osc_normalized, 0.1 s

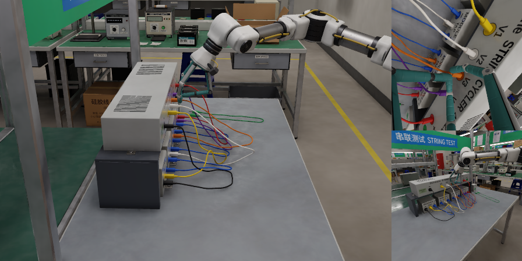R 864 -237 977, 57 0 -83, 83 0 57, 22, tips 0 -16 168, 7 -16 191, -8 -16 191. Base. Camera 736 1152 1460, 4 -92 -40, -100 -4 0

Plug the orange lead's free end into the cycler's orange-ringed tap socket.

[0.000, 0.000, 0.000, 0.000, 0.000, 0.000, 0.90, 0.000, 0.000, 0.000, 0.000, 0.000, 0.000, 0.000, 0.000, 0.000, 0.000, 0.000, 0.000]
